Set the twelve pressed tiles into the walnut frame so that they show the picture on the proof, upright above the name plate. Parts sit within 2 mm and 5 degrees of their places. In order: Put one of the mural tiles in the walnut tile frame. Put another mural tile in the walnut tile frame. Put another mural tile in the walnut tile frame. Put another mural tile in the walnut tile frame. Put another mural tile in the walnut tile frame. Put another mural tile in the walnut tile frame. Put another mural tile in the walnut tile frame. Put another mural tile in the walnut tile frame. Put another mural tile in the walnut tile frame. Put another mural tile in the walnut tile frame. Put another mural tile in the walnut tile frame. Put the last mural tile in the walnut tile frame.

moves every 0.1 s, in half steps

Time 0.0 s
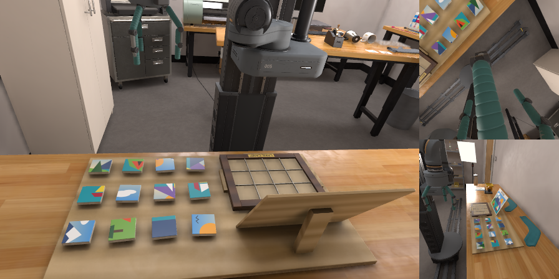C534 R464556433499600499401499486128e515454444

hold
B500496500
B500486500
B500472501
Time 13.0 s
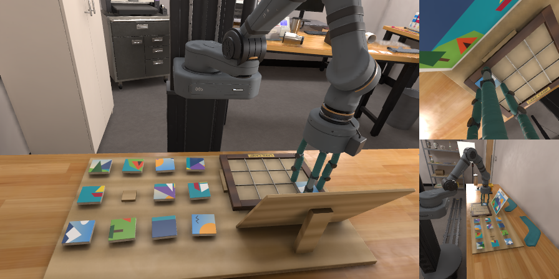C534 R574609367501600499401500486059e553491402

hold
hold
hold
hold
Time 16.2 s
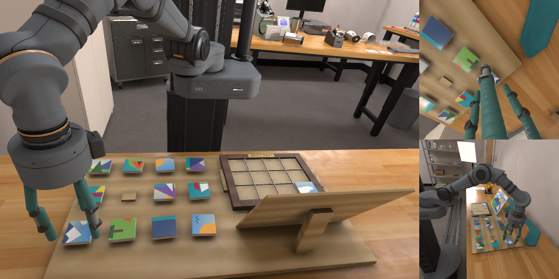C534 R447605326500600500512500401072e467506377

R491506496
hold
R500500500500500500500
hold
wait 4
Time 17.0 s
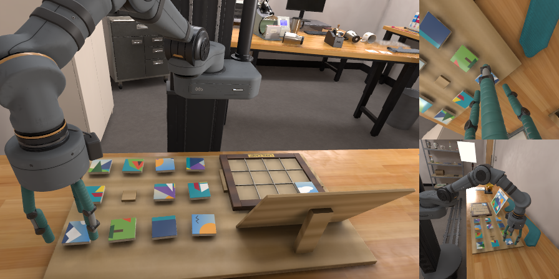C534 R446605326500600499513499401072e466507377

R500508500
R502516501
R502520501
R501516498
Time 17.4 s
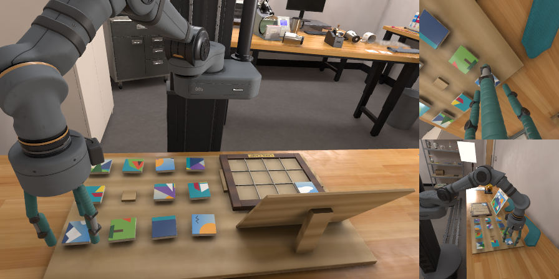C534 R447608326500600499513499401072e466508376

R500510500
R500506500
hold
hold
hold
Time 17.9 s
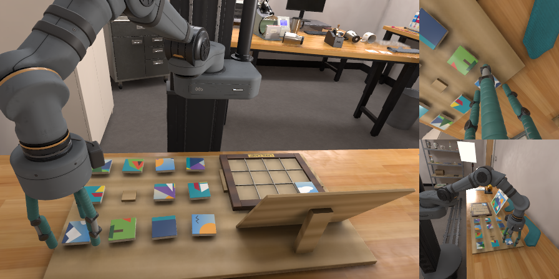C534 R447610326500600499513499401072e466509375

R500500500500498500476
hold
hold
hold
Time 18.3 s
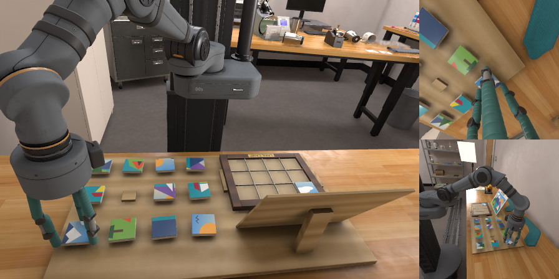C534 R447610326500600499514499401060e466509375

hold
hold
R500494500
R502484501500502500500
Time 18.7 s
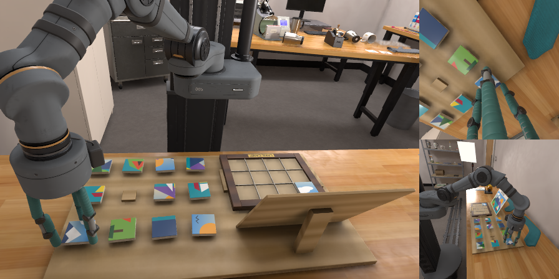C534 R447609326500600499514499401059e466508376

R511476505500506500500
R526472510500510500500
R548474516502518501500
R572478525502528501500
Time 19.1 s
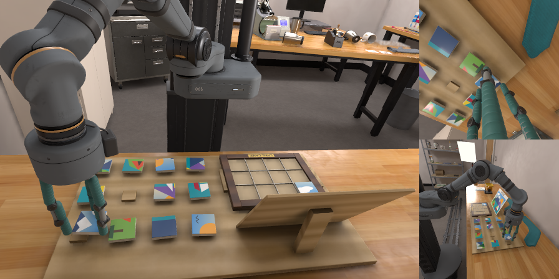C534 R452604328500600499505499400059e470503378

R591484532502534501500e571456518
R603490535502540501500
R611496537502542501500
R610498539502544501500
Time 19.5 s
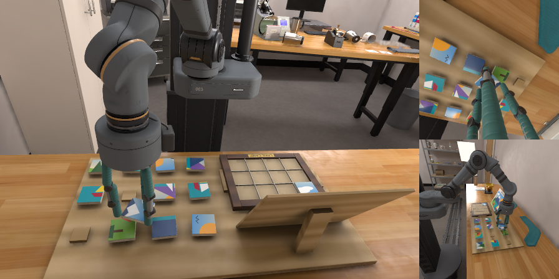C534 R477601336499600499473499404059e486493383

R610500539501544498500
R612500539501544498500
R610500539501544498500
R611500537502544501500
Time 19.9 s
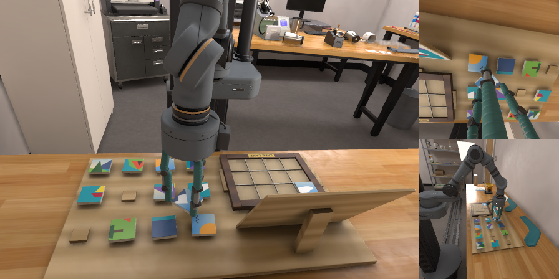C534 R501601345500600499442499418059e502488388

R611500537502544501500
R611500537500544500500
R610498539501544498500
R608498538501544498500
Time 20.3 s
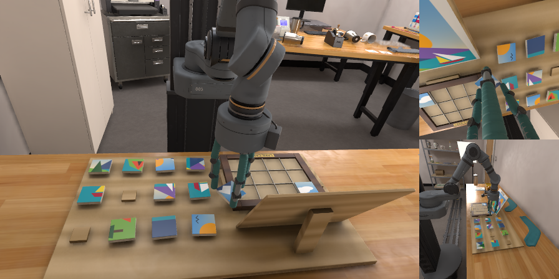C534 R522601352499600500422499438059e519485394

R611500537500544500500
R610502539500544500500
R605504536498542499500
R596508532499538497500
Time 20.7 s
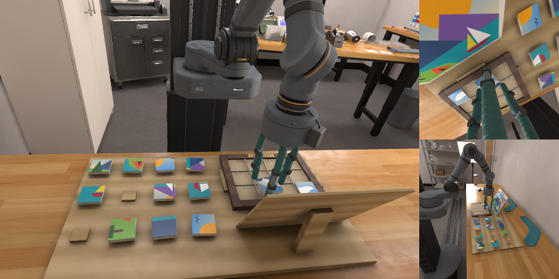C534 R549602362499600499405499470059e535485400

R578514526499532497500
R558516518499524497500
R536514513501516498500
R519510507500508500500
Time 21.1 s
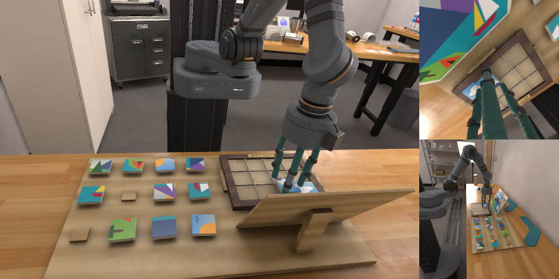C534 R560605366500600500401500486059e544487402

R510506502
hold
hold
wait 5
R498502499
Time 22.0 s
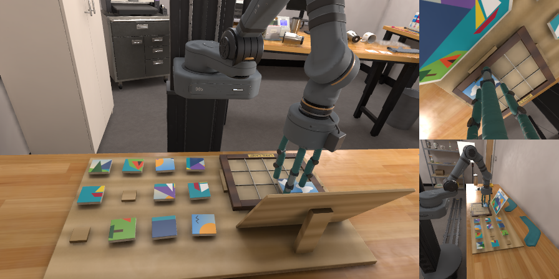C534 R561606366500600499401500486059e545487402

R498504499501502498500
R500508500
R500510500
R500508500
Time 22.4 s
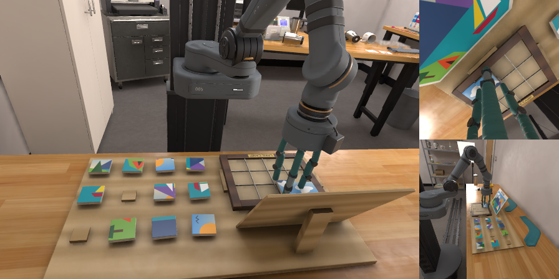C534 R560607366501600500401501487059e545488400

R500506500
R500504500
hold
hold
